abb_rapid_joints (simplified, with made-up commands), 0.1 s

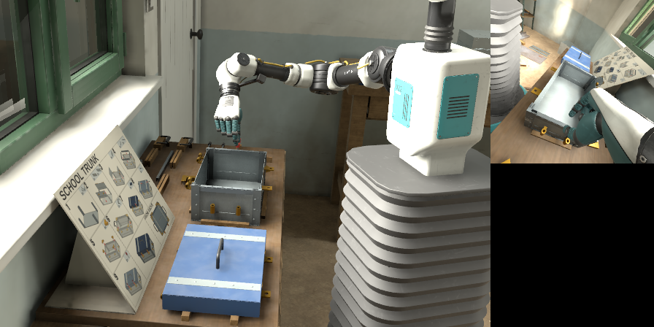R joints 13 69 98 109 -87 -52, 393 -405 164, -14 13 -98, 41 91 6, 9, tips 15 30 124, 15 64 125, 7 44 74, -10 40 66, -22 39 60. Torso joints 311. Base. Camera 826 1182 765, -26 -89 -38, -96 26 4
MoveAbsJ [13.5,69.2,97.9,109.3,-87.1,-51.5], v10, fine, tool0;
g_MoveTo 9.0;
Set_thumb [15.0,29.8,124.5];
Set_index [15.5,64.1,125.2];
Set_middle [6.6,43.5,74.0];
Set_ring [-10.3,40.1,65.9];
Set_little [-21.6,38.9,59.9];
Set_torso [311.2];
Set_base [0.0,0.0,0.0];

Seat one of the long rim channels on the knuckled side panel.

g_MoveTo 28.1;
Set_thumb [15.0,12.2,126.5];
Set_index [15.9,82.8,127.8];
Set_middle [5.1,50.5,97.1];
Set_ring [-10.4,40.3,65.9];
Set_little [-21.4,38.9,60.0];
Set_base [0.0,-0.1,0.0];
